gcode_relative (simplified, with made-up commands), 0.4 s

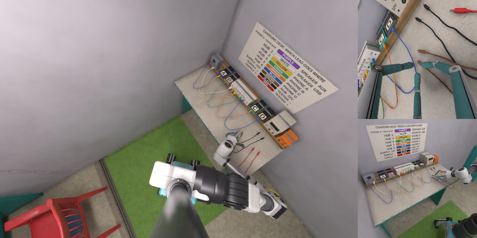R 424 -353 53, 63 -42 -66, -55 36 -75, 22, tips 0 -17 200, 15 9 200, -15 9 200. Base. Camera 27 4 1142, 35 9 -93, 24 -97 0

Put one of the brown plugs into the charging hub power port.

G91 G1 X10.6 Y-6.8 Z-28.0 A-0.3 B-0.2 C0.3 S20.7
M100 (thumb) 0.0 2.0 0.0
M100 (index) -2.1 -1.4 0.4
M100 (middle) 1.5 -1.4 -0.2
